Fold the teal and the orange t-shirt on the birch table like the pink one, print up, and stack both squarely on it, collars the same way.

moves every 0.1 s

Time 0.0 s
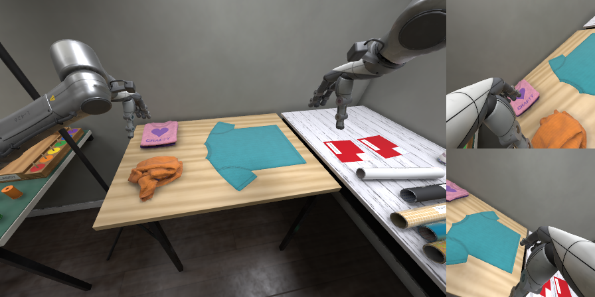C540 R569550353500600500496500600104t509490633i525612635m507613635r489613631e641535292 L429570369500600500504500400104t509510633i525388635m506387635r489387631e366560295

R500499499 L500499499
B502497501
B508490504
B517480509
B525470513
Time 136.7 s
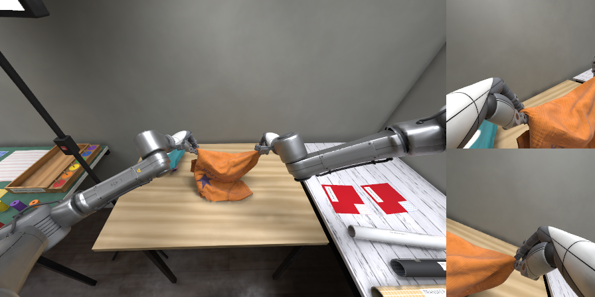C540 R541615385484595527513475596000t518549632i525561636m507555633r489554631e621537315 L470613384540589521490527404000t517456635i522441637m506451633r488449632e383602293

R501470499505494503500t501516493e511489488 L500472496503500500500t503473489
R500473498504494504500t501516493e511490488 L499474496503500500500t503473489
R500474498503495503500t501516493r500499500 L500476496503500499500t503473488
R501475498503495503500t501517493 L500477496503500499500t503473488
R501477497503495503500t501517493 L500478496t503473489
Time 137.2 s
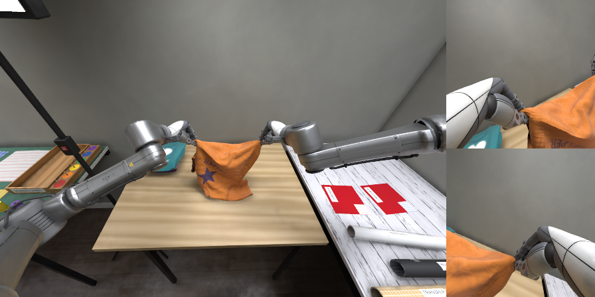C540 R541600385475592532503468595000t518549633i525561636m507555633r489553631e627532308 L470598383540588526491533406000t517456635i522441637m506451633r488449632e382597295

R501478497503496503500t501517493 L500480497502500500500t503473489
R501479498503496502500t501517492i497484494 L500481497503500500500t503473489
R500482498502496502500t501517492m499497499 L499482497t503473489
R499483497502497502500t501517492 L499483497502500500500t503473488
R500483497502497502500t501517492m500497499e502493494 L500484497502500499500t503473488
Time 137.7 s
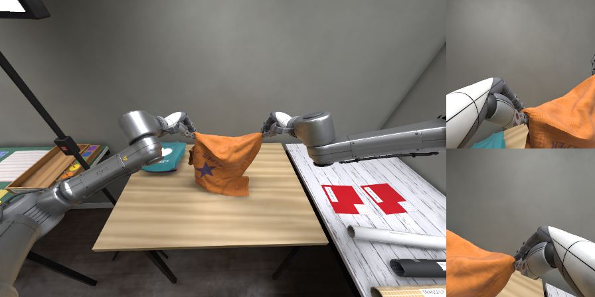C540 R541589384469589534498464593000t518548633i525560636m506554633r489553631e632529302 L470589382540587530491536407000t517456635i522440637m506451633r488449632e381593297

R501485498502497502500t501517492 L500487497502500499500t503473489
R500491498t501517492r500499500 L500492498t503473489
Rt501518492i497484494 Lt503473489
Rt501518492 Lt503473489
Rt502518492 Lt503473488
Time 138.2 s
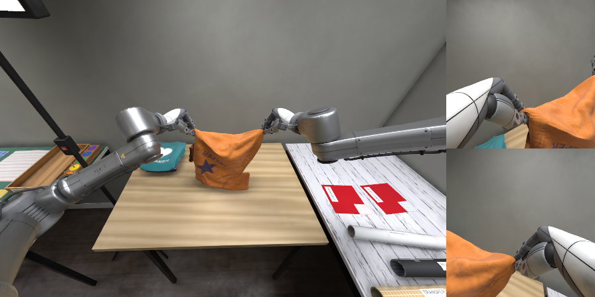C540 R541586384468588534497463593000t518548633i526560636m506554633r489552631e633526300 L470586382541586531491537408000t517456635i522440637m506451633r488449632e381592298

Rt502518492 Lt503473488
Rt502518492 Lt503473489
R499498498t502518492 L499499498t503473489
Rt502518492 L499499498t503473489
Rt502518492 Lt503473488
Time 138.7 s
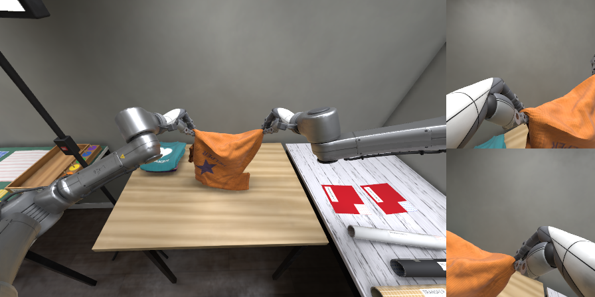C540 R541586384467588534497463593000t518548633i526560636m506554633r489552631e633526300 L470586382541586531491537408000t517456635i522440637m506451633r488449632e381592298

Rt502518492 Lt503473488
Rt502518492 Lt503473489
Rt502518492 Lt503473489
Rt502518492 Lt503473489
Rt502518492 Lt503473489
Rt502518492 Lt503473488
R498497498t502518492 L501499498t503473488
R495493498501499499500t502518492 L502500498t503473488
R493490499502499499500t502518492 L503501499t503473489
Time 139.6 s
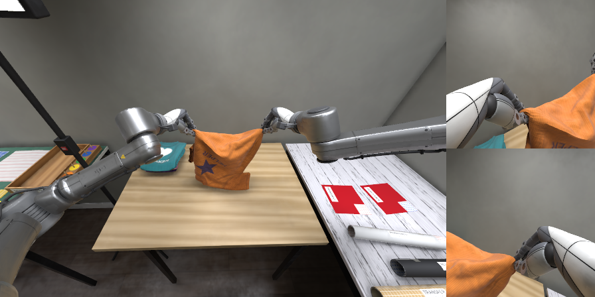C540 R541585384468588534497463593000t518548633i526560636m506554633r489552631e632526301 L470586381541586531491537408000t517456635i522440637m506451633r488449632e381593298

R493490499502500499500t502518492 L503502499t503473489e502499502
R493490498501500499500t502518492 L503502499t503473489
R492489498501499499500t502518492 L502501499t503473489
R492487498502499499500t502518492 L502501499t503473489
R492487498502500499500t502518492 L502501499t503473488
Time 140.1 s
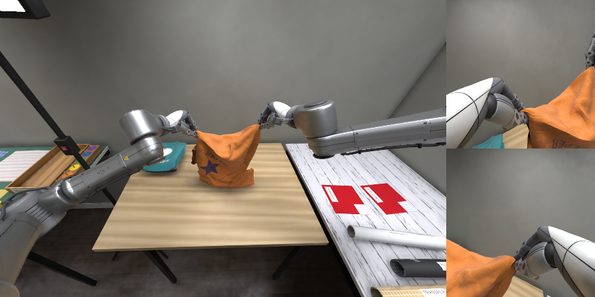C540 R537579384469588537494460591000t518548633i526560636m506554633r489552631e630523302 L472588382541586531491537408000t517456635i522440637m506451633r488449632e382593298

R491486498502500498500t502518492 L501501498t503473488
R490485498502499498500t502518492 L500501498t503473488
R490484498502499499500t502518492e492489504 L499501499500501500500t503477491i500518494m499500500r500499500
R489483498502499499500t502518492e492488504 L499501499t502486495i502512496m500498501r500498500
R489482498502499498500t502518492 L499501499500501499500t500497498i502504498m500493502r500494500
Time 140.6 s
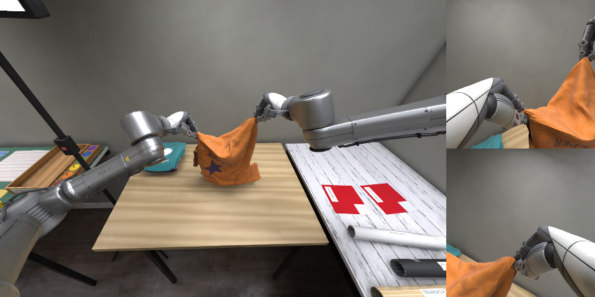C540 R531571383471587540492456590000t518548633i526560636m506554633r489552631e627518304 L472589382541586530490537408000t517457635i524442637m506450633r488448632e382593298

R489481498502499498500t502518492 L499501499t500501499i501499499m501491502
R489480498502499498500t502518492 L498501499500501499500t500498499i500500498m501493502r500496500
R489480498503499498500t502518492 L498501498500502499500t500498499i500495499r500498500
R489481498503499498500t502518492 L498500498500502499500t500499499i500495497m500498500r500497500
R489480498503499499500t502518492 L498500499500501498500t500501499i500494498m500498500r500497500
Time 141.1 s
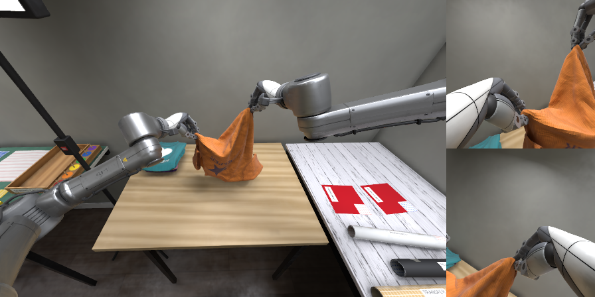C540 R526561383473586543489453588000t518548633i526560636m506554633r489552631e623512305 L472590381543585529488537408001t517458634i525440635m507441635r488441632e380594296

R489480498503499499500t502518492 L498501499t500503500i500497500m500497500r500496500
R490480498503499499500t502518492e491488502 L497501499500501499500m500497500
R491481498503499499500t502518492 L497501499500502499500t499505500i500498501m500495500r500495500
R491481498503499499500t502518492 L496502499t499505500i500497501
R491482498503499500500t502518492 L495502498500502498500m500496500r500496500
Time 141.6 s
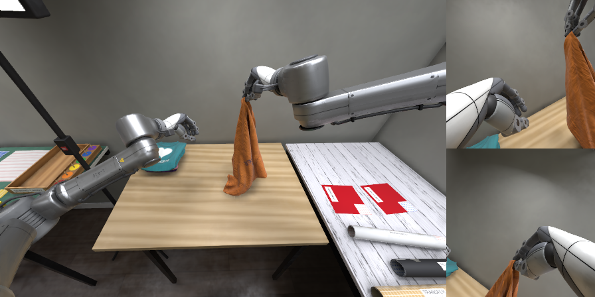C540 R520551383474584547486449585000t518548633i526560636m506554633r489552631e619507306 L470591382546584528487538408012t516463634i525435635m507435635r488435631e379594294

R492483498502499500500t502518492 L492503497499503497500
R492484498502499499500t502518492 L488502496499504496500t500503500i500498500m500497500r500497500
R493485498503500499500t502518492 L484502495499504496500i500497500m500497500
R494486498t502518492 L480504493499504495500t499503500i500497500m500497500r500497500
R494486499502499500500t502518492 L476504492500504495500
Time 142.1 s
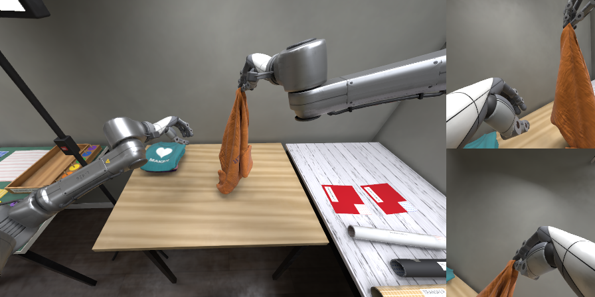C540 R516543383474583550485445582000t518548633i526560636m506554633r489552631e617503306 L463593379554581523484537409021t516468634i525431636m507431635r488431632e371593286

R495487499502499500500t502518492e495493500 L474504491500503496500t500503500i500497500m500497500r500497500
R496488498502499499500t502518492 L472504490499504496500
R496489498t502518492 L470505489499504496500t500503500i500497500m500497500r500497500
R496490498502499500500t502518492 L469505489499504496500t499505500i500495500m500495500r500495500
R497492498t502518492 L477504492499503497500t499507500i500494500m500494500r500493500
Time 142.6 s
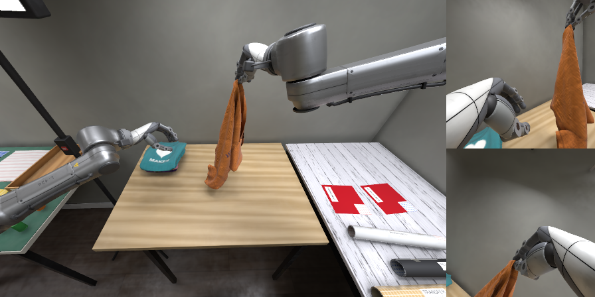C540 R514537383474581552483443581000t518548633i526560636m506554633r489552631e615500306 L449595375561577519480538410028t515471634i525427636m507427635r488427632e359584272

Rt502518492 L490501496t499505500
Rt502518492
Rt502518492
R501499499t502518492
Rt502518492
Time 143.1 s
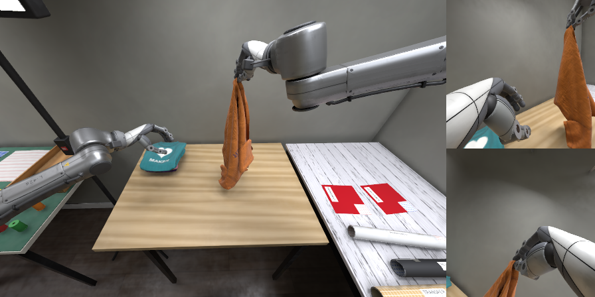C540 R513536383474581553483442580000t518548633i526560636m506554633r489552631e615500306 L445596373563576517479537410039t514477634i525422636m507422635r488420632e357582270

Rt502518492
Rt502518492 L502499499
Rt502518492 L503499499
Rt502518492
Rt502518492
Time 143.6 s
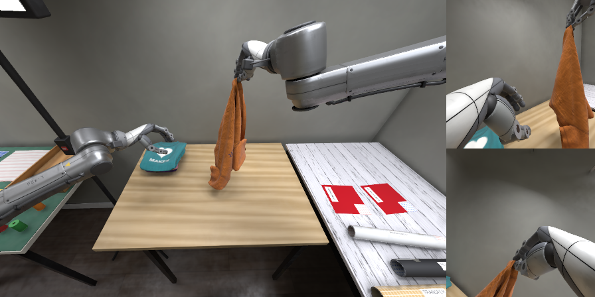C540 R513536383474581553483442580000t518548633i526560636m506554633r489552631e615500306 L446596373563576517479537410039t514477634i525422636m507422635r488420632e358582270

Rt502518492
Rt502518492
Rt502518492
Rt502518492
Rt502518492
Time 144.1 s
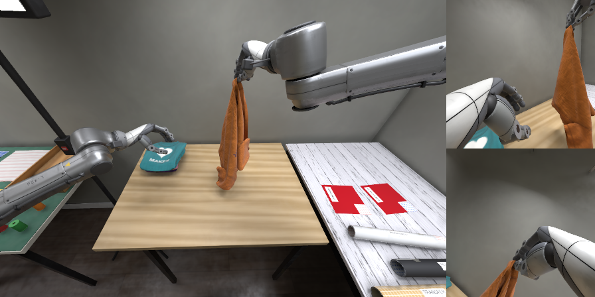C540 R513536383474581553483442580000t518548633i526560636m506554633r489552631e615500306 L446596373563576517479537410039t514477634i525422636m507422635r488420632e358582270

Rt502518492
Rt502518492
Rt502518492
Rt502518492
Rt502518492
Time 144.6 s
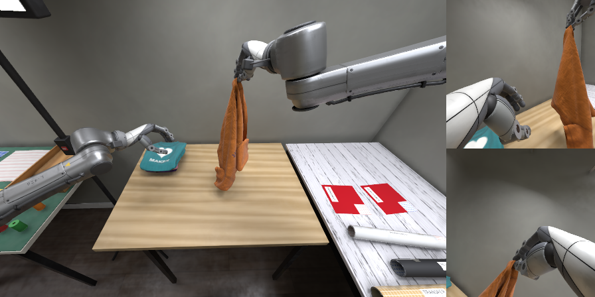C540 R513536383474581553483442580000t518548633i526560636m506554633r489552631e615500306 L446596373563576517479537410039t514477634i525422636m507422635r488420632e358582270

Rt502518492
Rt502518492
Rt502518492
Rt502518492
Rt502518492
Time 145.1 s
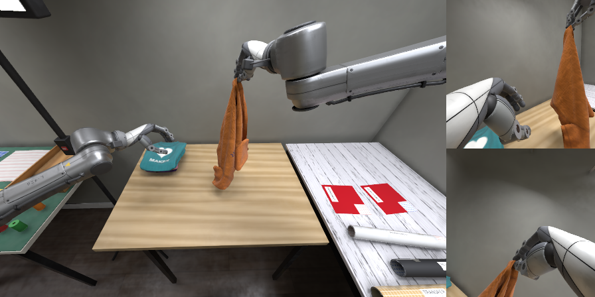C540 R513536383474581553483442580000t518548633i526560636m506554633r489552631e615500306 L446596373563576517479537410039t514477634i525422636m507422635r488420632e358582270

Rt502518492
Rt502518492
Rt502518492
Rt502518492
Rt502518492
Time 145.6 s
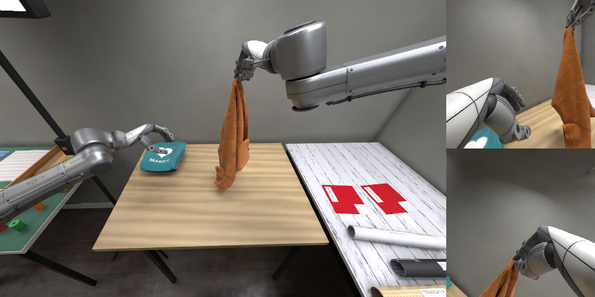C540 R513536383474581553483442580000t518548633i526560636m506554633r489552631e615500306 L446596373563576517479537410039t514477634i525422636m507422635r488420632e358582270

Rt502518492
Rt502518492
Rt502518492
Rt502518492
Rt502518492
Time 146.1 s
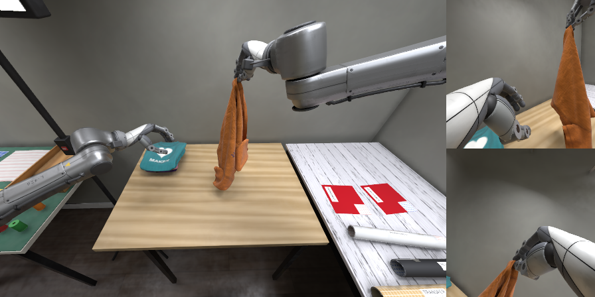C540 R513536383474581553483442580000t518548633i526560636m506554633r489552631e615500306 L446596373563576517479537410039t514477634i525422636m507422635r488420632e358582270

Rt502518492
Rt502518492
Rt502518492
Rt502518492
Rt502518492
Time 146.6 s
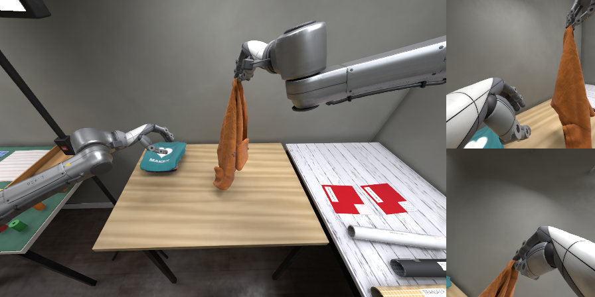C540 R513536383474581553483442580000t518548633i526560636m506554633r489552631e615500306 L446596373563576517479537410039t514477634i525422636m507422635r488420632e358582270

Rt502518492
Rt502518492
Rt502518492
Rt502518492
Rt502518492
R501499499500501500500t502518492 L501499498
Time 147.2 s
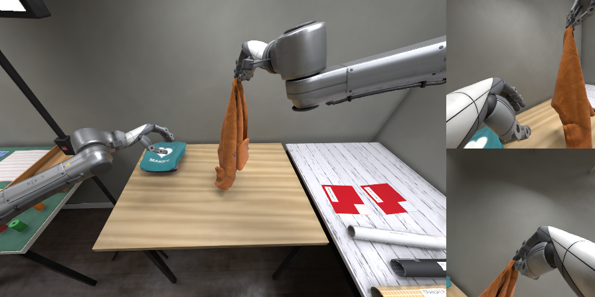C540 R513536383474581553483442580000t518548633i526560636m506554633r489552631e615500306 L446596373563576517479537410039t514477634i525422636m507422635r488420632e358582270

R501498499499503499500t502518492 L502499497500499499500
R500498500499505499500t502518492 L504499496499497498500
R499498501499506499500t502518492 L504500495499496498500
R499498501498507499500t502518492 L504500496499496498500r500501500
R499497501498507499500t502518492 L505499496499497497500
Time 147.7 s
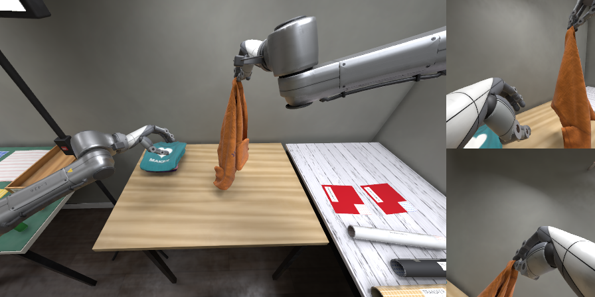C540 R513536384479582553488444582000t518548633i526560636m506554633r489552631e610497307 L447596372564575519484537408039t514477634i525422636m507422635r488420632e359587269

R500497502499507499500t502518492 L505499495499497497500
R500498502499508499500t502518492 L505499495499496497500
R500498502498508499500t502518492 L506500495499496497500
R499498501498508499500t502518492e482490504 L506500494499496497500
R499498501498509499500t502518492 L506499494499496497500
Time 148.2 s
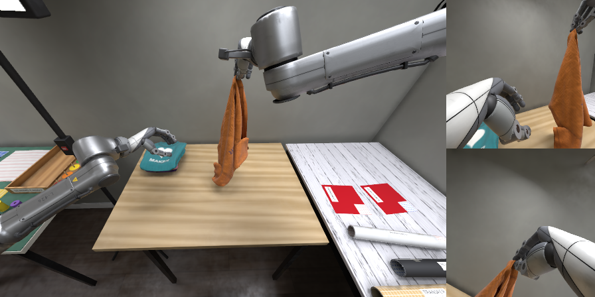C540 R512535385489585552501448585000t518548633i526560636m506554634r489552631e603492309 L450596370567571522494535407039t514477634i525422636m507422635r488421632e362595267

R498497501498509499500t502518492 L506499494499496497500
R498497502498509499500t502518492 L506499494499495497500
R499497503498510498500t501518492 L507500494499495496500
R499498503497511498500t501518492 L508500494498495496500t500499500i500501500m500501500
R498498502497511499500t501518492 L508500493498494496500
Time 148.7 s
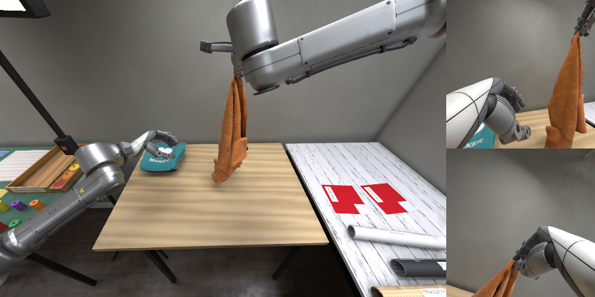C540 R512535387501587549515452586000t518549633i526560637m506554634r489552631e592488312 L453596368569567527505533406039t514477634i525422636m507422635r488421632e368605265

R498497502498511499500t501518492 L508500493498494496500
R499497503498512498500t501517492e474492504 L508499493499494496500
R498497503497512498500t501517492 L508499493499494495500r500501500
R498497503497512498500t501517492 L508500493498494495500
R498497503497512498500t501517492 L509499492498494496500
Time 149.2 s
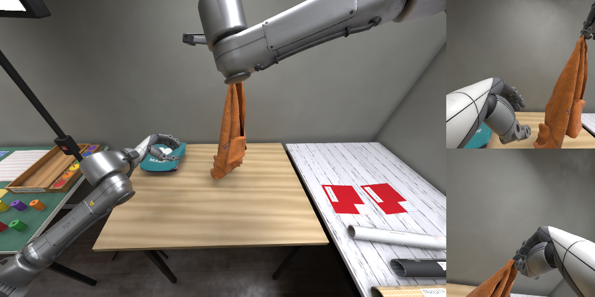C540 R511534390513590542533456583000t518549633i526560637m506554634r489552631e579484314 L457596365572561533519529406038t514476634i525423636m507423635r488422632e376616263

R498497503497513499500t501517492 L510500492498494496500
R498497502497513500500t501517492 L509500492498494495500t500499500
R499497502498513501500t501517492 L509500492498494495500
R499497502498512502500t501517492 L509500493498493495500
R499497502498512503500t501517493 L510499493498493495500
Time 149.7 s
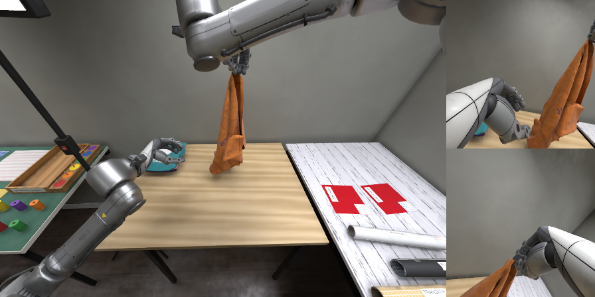C540 R509533391521592533553461575000t519549632i526560637m506554634r489552631e566484316 L461596361573556540533523408037t514476634i525423636m507423635r488422632e387626262

R499497502498513503500t501517493e477502504 L509499492498494496500i500501500m500501500e518512499
R498498502499512502500t501517492 L509500492499494496500e517511498
R498497502499512502500t501517492i496483493m500496498e475499500 L508500493499494496500e519512499
R499497502498512503500t501517492e474497497 L508499493498494496500
R499497502498511503500t501517492 L508499493498494496500r500501500
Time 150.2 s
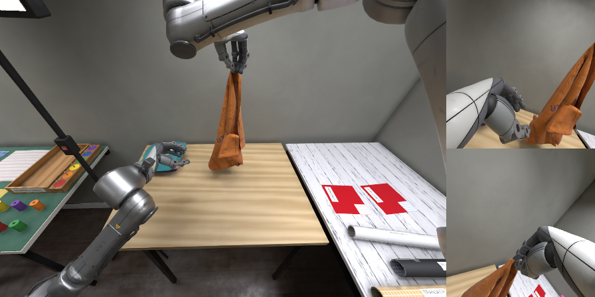C540 R508532393523594525569466564000t519550632i525560637m507554634r489552631e554483316 L465596358572552546544517412036t514475634i525424636m507423635r488422632e398633261

R499498502499510502500t501517492e476501499 L509500493498495496500
R500498502499510502500t501517492e474499496 L509500494498495496500
R499497501499510502500t501516492e473500495 L507499494499495496500
R499497500499510502500t501516492e475502497 L507499493499495496500t500499500
R499497501499509502500t501517493 L507499494499496497500
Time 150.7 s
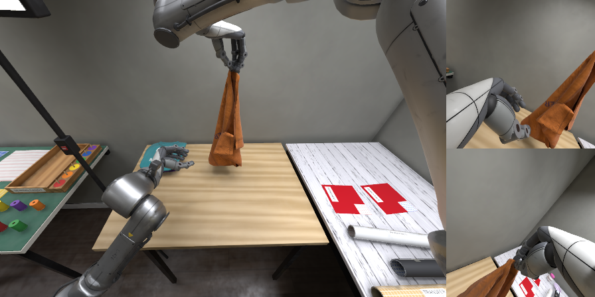C540 R507532394523596517582472550000t519550632i525561637m507554634r489552631e541483313 L468596356571548552554511417036t514475634i525424636m507424635r488423631e408638259

R500497501499508502500t501517493 L507499495499496497500
R500499501499508502500t501517493e482510503 L507500495499496497500
R500499501499508501500t501516492 L506500495499496497500
R499498500499507501500t501516492e480510501 L505499495499496497500
R499498499499507501500t501516493 L505499495499497498500i500501500m500501500
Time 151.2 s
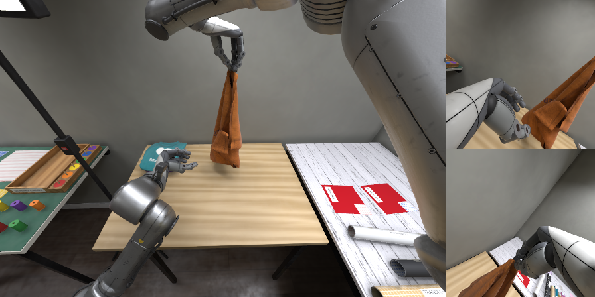C540 R506531395522597510590476535000t519550632i525561637m507554634r489552631e532487314 L471596353569544557562505422035t514475634i525424636m507424635r488423631e417642258

R500497499499507502500t501517493 L506499495499497498500
R500498500499506502500t501517493 L506500496499497498500
R501499500499506501500t501517493 L506500496499497498500
R500499499499505501500t501516492 L505499496499497498500
R500499499500503501500t501516492i497482493
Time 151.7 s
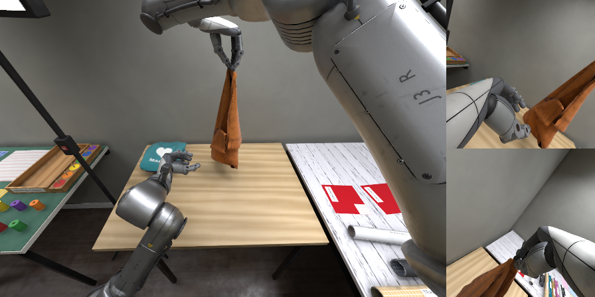C540 R505531395520598505595479525000t519550633i525561637m507554634r489552631e526492315 L474596351567542561567500425034t514475634i525424635m507424635r488423631e423644257

Rt501516492
Rt501517493 L501499499500500500500
Rt501517493
Rt501517492
Rt501517492
R503499498t501517492
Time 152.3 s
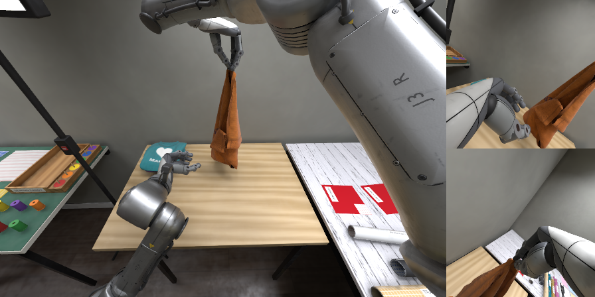C540 R505531396520598505595479524000t519550633i526560637m507554634r489552631e526493316 L474596351567542561567500426034t514475634i525424635m507424635r488423631e424644257

R504499498t501517492 L501500500
Rt501517492
Rt501517492 L502499499
Rt501517492
Rt501517492
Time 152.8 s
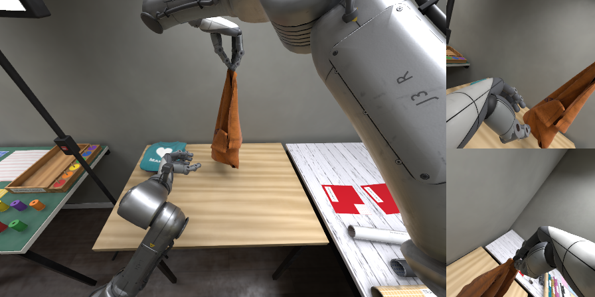C540 R505531396520598505595479524000t519550633i526560637m507554634r489552631e526492316 L474596352567542561567500426034t514475634i525424635m507424635r488423631e424644258

Rt501517492
Rt501517492
Rt501517492
Rt501517492 L505499500
Rt501517492 L513499503501499500500e505498508
Rt501517492 L519498505501498499500e502496515
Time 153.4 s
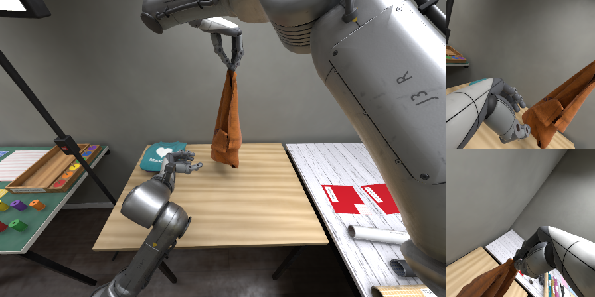C540 R505531396520598505595479524000t519550633i526560637m507554634r489552631e526492316 L476596353567542561567500426034t514475634i525424635m507424635r488423631e425643259

Rt501517492 L520498506501497499500e503495516
Rt501517492 L520498506501497499500e506496515
Rt501517492 L521498506501498499500e504495518
Rt501517492 L521499507501498499500e501493521
Rt501517492 L521498507501497499500e501492522
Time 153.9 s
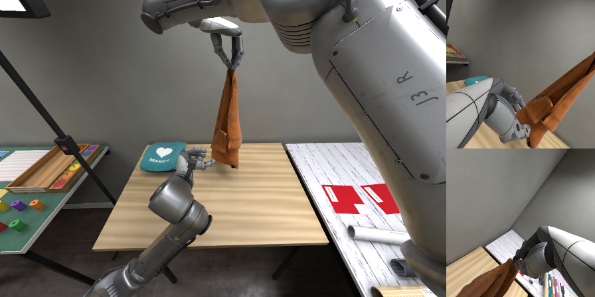C540 R505531396520598505595479524000t519550633i526560637m507554634r489552631e526492316 L487596357564540565571500430034t514475634i525424635m507424635r488423631e427641268

Rt501517492 L522498508502497499500e502491523
Rt501517492 L523499508502497499500e503490524
Rt501517492 L523499508501497499500e504489524
Rt501517492 L522499509501497498500e504488524
Rt501517492 L520499509502497498500e504487524
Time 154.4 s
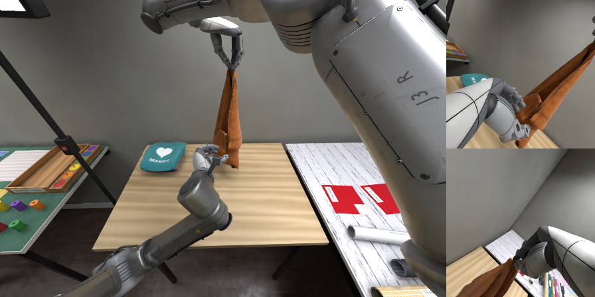C540 R505531395520598506595479524000t519550633i526560637m507554634r489552631e526492315 L498595362561536571576500435034t514475634i525425635m507424635r488423631e429635281

Rt501517492 L518499510502496499500e504487523
Rt501517492 L516499510502496499500e507489519
Rt501517492 L514499509502496498500e511493512
Rt501517492 L511499509501497498500
Rt501517492 L508499509501498499500
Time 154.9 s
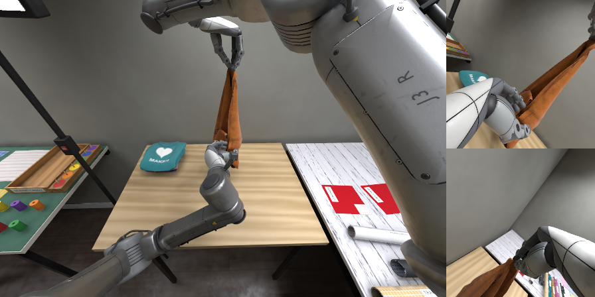C540 R505531395520598505595479524000t519550633i526560637m507554634r489552631e526492315 L506595369557531576580500440034t514475634i525425635m507424635r488423631e434631289

Rt501517492 L505499509
Rt501517492 L503500509
Rt501517492 L503500509
Rt501517492 L502499508
Rt501517492 L502499507
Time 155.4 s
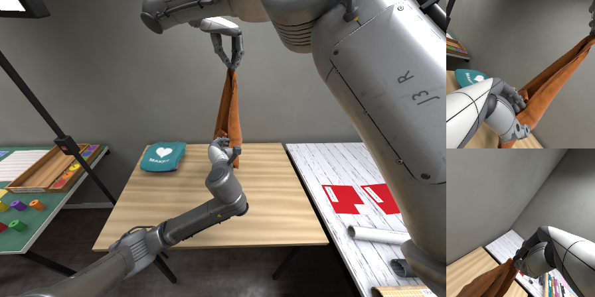C540 R505531395520598505595479524000t519550633i526560637m507554634r489552631e526492315 L508596374556531577581500441034t514475634i525425635m507424635r488423631e436629291

Rt501517492 L502499506
Rt501517492 L502499505
Rt501517492 L502499504e500496506
Rt501517492 L501499503e499496506
Rt501517492 L501499503
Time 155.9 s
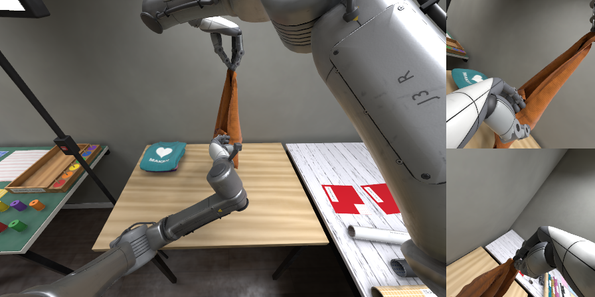C540 R505531395520598505595479524000t519550633i526560637m507554634r489552631e526492315 L509595377556531577581500441034t514475634i525425635m507424635r488423631e436628293

Rt501517492 L501499503
Rt501517492 L501499502
Rt501517492 L501499502
Rt501517492 L501499502
Rt501517492 L501499501
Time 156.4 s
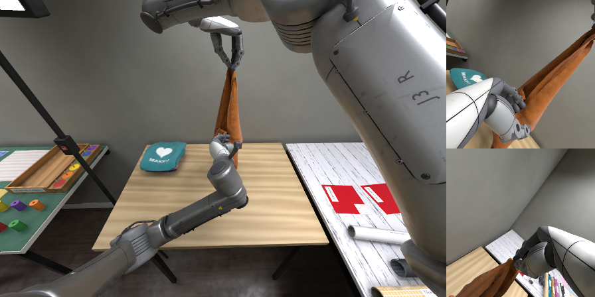C540 R505531395520598505595479524000t519550633i526560637m507554634r489552631e526492315 L509595380556531577581500441034t514475634i525425635m507424635r488423631e437627294

Rt501517492
Rt501517492
Rt501517492
Rt501517492
Rt501517492
Rt501517492
Rt501517492 L500499499
Rt501517492
Rt501517492
Rt501517492
Rt501517492
Rt501517492 L500499499500499500500
Rt501517492 L500499498500498500500
Rt501517492 L501498498500496500500i500499500m500499500
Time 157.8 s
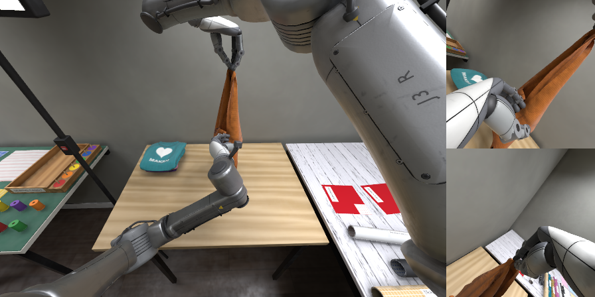C540 R505531395520598505595479524000t519550633i526560637m507554634r489552631e526492315 L508595380555531578582500442034t514475634i525425635m507424635r488423631e437627294

Rt501517492 L501499498500495501500
Rt501517492 L501499499500495501500t500501500
Rt501517492 L501499499499494500500
Rt501517492 L501499499499493500500i500499500m500499500r500499500
Rt501517492 L501499499500492500500
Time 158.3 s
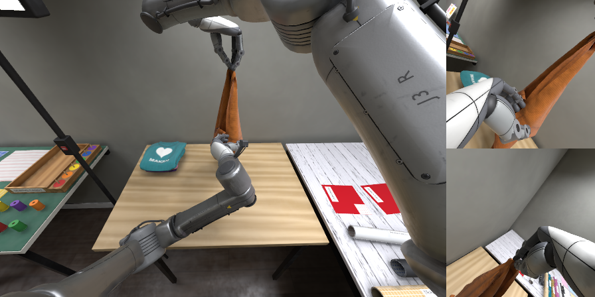C540 R505531395520598505595479524000t519550633i526560637m507554634r489552631e526492315 L508595380546532583587500451036t514476634i525423636m507423635r488423631e444627294

Rt501517492 L502499499500492500500t500501500r500499500e513496504
Rt501517492 L502499499500492501500
Rt501517492 L502499500499491501500i500499500m500499500r500499500
Rt501517492 L502499500499491500500
Rt501517492 L503499500500491500500t500501500i500499500r500499500
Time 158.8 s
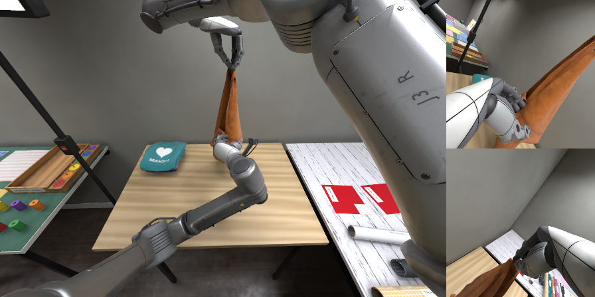C540 R505531395520598505595479524000t519550633i526560637m507554634r489552631e526492315 L508595380532533589594500466038t514476634i525422636m507422635r488422632e452626296

Rt501517492 L503499500500491500500e514492507
Rt501517492 L503499500499491500500t500501500i500499500m500499500r500499500e511489510
Rt501517492 L503499501499492500500
Rt501517492 L503499501500493500500t500501500e509490509
Rt501517492 L503499500500494501500e505489510
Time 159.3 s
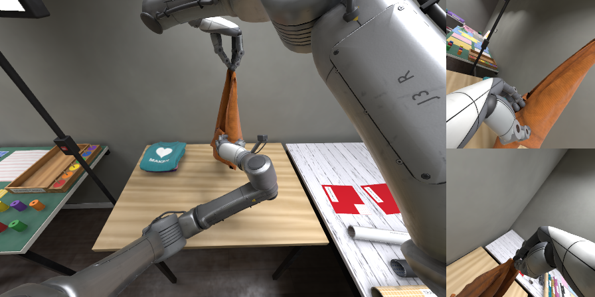C540 R505531395520598505595479524000t519550633i526560637m507554634r489552631e526492315 L509595381517533593598500482040t514477634i525421636m507421635r488420632e458621299

Rt501517492 L503498500499495501500r500499500e506490509
Rt501517492 L503499501499495500500e506491508
Rt501517492 L502499501500496500500
Rt501517492 L501499499500498500500e502495504
Rt501517492
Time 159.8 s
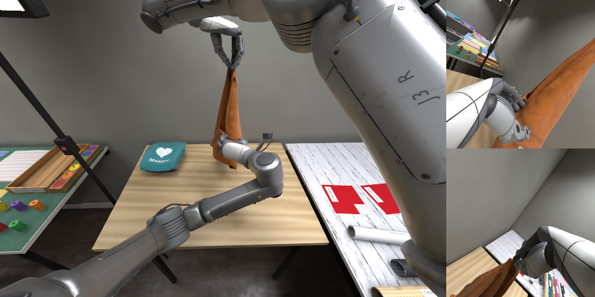C540 R505531395520598505595479524000t519550633i526560637m507554634r489552631e526492315 L510595382510534594599500490041t514478634i525421636m507421635r488420632e461617303

Rt501517492 L500498499
Rt501517492
Rt501517492 L500499499
Rt501517492
Rt501517492 L500499500
Rt501517492 L500499502e496496505
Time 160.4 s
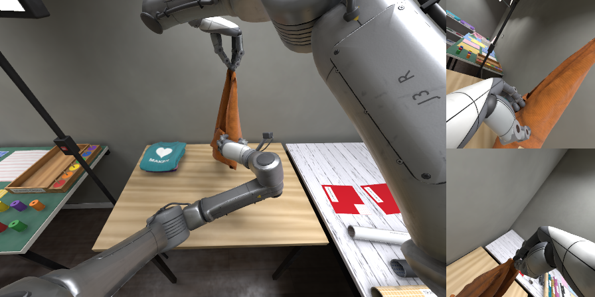C540 R505531395520598505595479524000t519550633i526560637m507554634r489552631e526492315 L510595382510534593599500489041t514478634i525421636m507421635r488420632e461617303

Rt501517492 L500499504500501500500e493494508
Rt501517492 L499499505500502500500e492494508
Rt501517492 L499499506500502500500e494496506
Rt501517492 L499499507500502500500e497499502
Rt501517492 L500499508500503500500e499500499
